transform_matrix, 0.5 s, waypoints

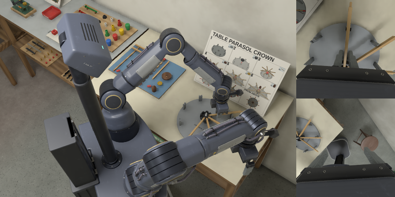R 404 -262 331, 0 0 -100, -15 -99 0, 110. L 531 83 61, 0 0 -100, -24 -97 0, 17. Base. Camera 3 -648 1364, 15 59 -80, 94 -34 -8
right matrix: 0.988 -0.153 -0.001 0.404 -0.153 -0.988 0.004 -0.262 -0.001 -0.004 -1.000 0.331; gripper: 0.110
left matrix: 0.970 -0.244 -0.004 0.531 -0.244 -0.970 0.003 0.083 -0.004 -0.002 -1.000 0.061; gripper: 0.017
base: 0.000 0.000 0.000

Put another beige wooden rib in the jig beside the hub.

right matrix: 0.988 -0.153 0.000 0.404 -0.153 -0.988 0.003 -0.262 -0.001 -0.003 -1.000 0.331
left matrix: 0.955 -0.296 -0.003 0.509 -0.296 -0.955 0.004 0.164 -0.004 -0.003 -1.000 0.096
